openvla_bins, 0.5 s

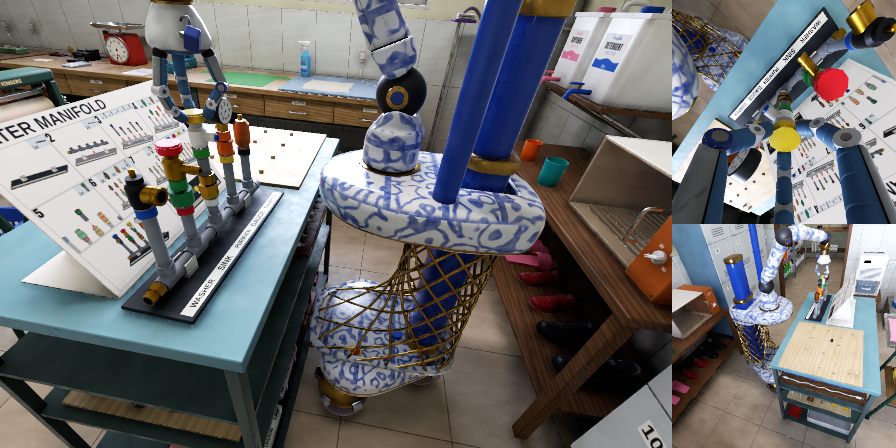R -241 -192 521, -7 80 59, -100 -3 -9, 31, tips 0 -22 146, 21 12 146, -21 12 145. Base. Camera 1235, 6 -81 -58

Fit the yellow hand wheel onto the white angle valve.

128 137 135 128 128 128 25 128 128 128 128 127 127 128 127 129 128 128 128
